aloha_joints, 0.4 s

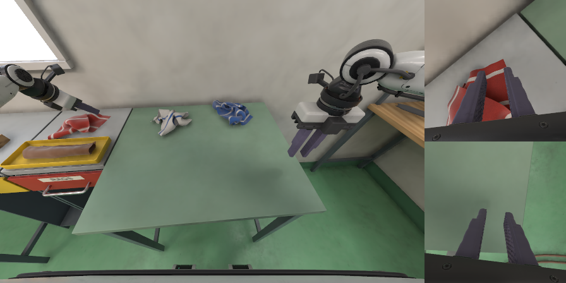R joints 107 59 -101 112 -81 90 53, 420 -270 962, 0 0 -100, -2 -100 0, 29. L joints 77 52 -68 42 85 -58 -40, 691 550 928, 58 -2 -82, -36 -90 -23, 29. Torso joints 347. Base. Head 0 48. Camera 149 0 1314, 67 0 -74, 0 -100 0
[1.350, 0.905, -1.188, 0.725, 1.491, -1.008, -0.705, 0.23, 1.861, 1.027, -1.762, 1.956, -1.411, 1.564, 0.933, 0.23, 0.347, 0.000, 0.000, 0.000, -0.001, 0.839]

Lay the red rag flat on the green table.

[1.305, 0.858, -1.228, 0.664, 1.539, -0.839, -0.442, 0.19, 1.861, 1.026, -1.762, 1.956, -1.411, 1.565, 0.934, 0.23, 0.347, 0.000, 0.000, 0.000, -0.001, 0.840]
